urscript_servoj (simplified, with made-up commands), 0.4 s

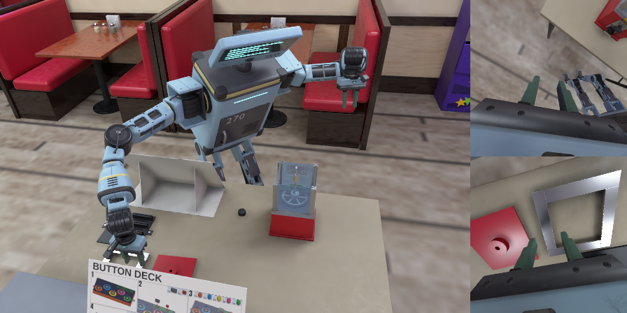R joints 117 79 -119 67 102 -65 30, 414 -671 60, -1 1 -100, -70 -71 0, 48. L joints 88 75 -29 126 101 -112 24, 377 370 344, 15 -8 -99, -43 -90 0, 36. Torso joints 414. Base. Camera 1305 -739 1074, -71 40 -58, 52 85 -5
right: servoj([2.0379, 1.3744, -2.0708, 1.1672, 1.7800, -1.1412, 0.5255])
right: rq_move(144)
left: servoj([1.5367, 1.3096, -0.5088, 2.1976, 1.7637, -1.9604, 0.4228])
left: rq_move(173)
set_torso([0.414])
set_base([0.000, 0.000, 0.0000])

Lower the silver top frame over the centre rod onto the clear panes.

right: servoj([2.0295, 1.3704, -2.0704, 1.1582, 1.7867, -1.1355, 0.5274])
set_base([0.000, 0.000, -0.0001])
